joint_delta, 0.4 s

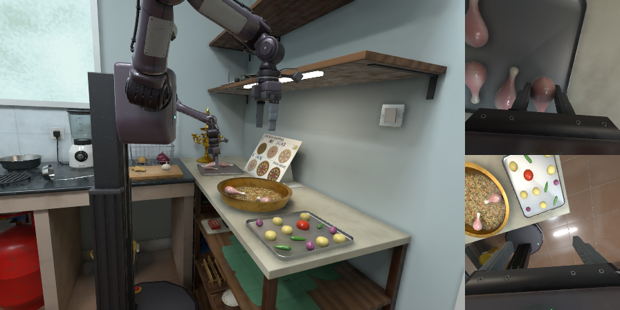R joints -14 139 28 113 -73 45 139, 420 -290 374, 0 0 -100, 0 -100 0, 110. L joints 99 97 -120 103 -61 -8 -76, 364 510 65, 15 3 -99, 17 -99 0, 40. Torso joints 779. Base. Camera 203 -962 410, 18 97 -19, 98 -17 5

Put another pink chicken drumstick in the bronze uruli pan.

R500500499500500500499500 L511493530530455496534498 B500500500
